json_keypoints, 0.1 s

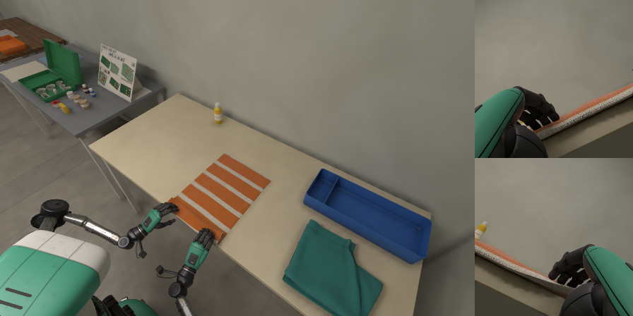R 563 -78 796, 83 27 -49, 51 0 86, 48, tips 15 16 125, 21 79 126, 4 79 125, -13 79 122, -27 79 109. L 560 98 797, 83 -26 -49, -51 -1 -86, 50, tips 15 -14 124, 21 -79 125, 4 -80 125, -12 -80 122, -28 -81 109. Base. Camera 304 -437 1761, 55 39 -74, 59 -80 1
{"right": {"points": [463.2, -110.1, 854.9, 545.5, -78.1, 766.8, 580.0, -77.9, 825.5], "thumb": [15.1, 15.9, 124.6], "index": [20.9, 78.7, 125.7], "middle": [4.0, 79.2, 125.4], "ring": [-12.8, 78.8, 121.7], "little": [-27.5, 79.5, 109.4]}, "left": {"points": [459.8, 128.5, 855.9, 541.6, 97.7, 766.6, 577.4, 98.1, 826.4], "thumb": [14.8, -14.4, 124.3], "index": [21.1, -78.5, 125.5], "middle": [4.1, -79.7, 125.4], "ring": [-12.1, -79.7, 121.7], "little": [-27.9, -81.1, 109.3]}, "base": [0.0, 0.0, 0.000]}

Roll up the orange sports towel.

{"right": {"points": [455.0, -110.8, 849.0, 541.8, -78.1, 765.9, 572.8, -78.3, 824.9], "thumb": [15.1, 16.5, 124.1], "index": [20.9, 78.1, 125.6], "middle": [4.0, 78.2, 125.3], "ring": [-12.7, 77.7, 121.7], "little": [-27.5, 79.8, 109.3]}, "left": {"points": [451.5, 127.8, 849.7, 538.7, 96.6, 766.6, 569.5, 97.3, 824.6], "thumb": [14.8, -17.9, 124.3], "index": [20.8, -77.7, 125.5], "middle": [4.1, -78.0, 125.4], "ring": [-12.1, -75.7, 121.7], "little": [-27.9, -77.6, 109.3]}}
